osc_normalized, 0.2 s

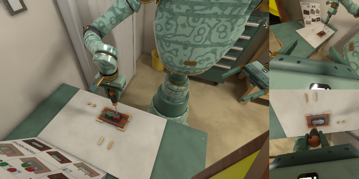R 357 -340 226, 1 0 -100, -14 -99 0, 33. L 302 144 306, 34 -86 -39, -92 -38 5, 110. Base. Camera 725 -185 709, -65 -11 -75, -15 99 -1

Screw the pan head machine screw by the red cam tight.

[-0.002, 0.009, 0.000, -0.006, -0.001, -0.711, 0.57, 0.000, 0.000, 0.000, 0.000, 0.000, 0.000, -1.00, 0.000, 0.000, 0.000]
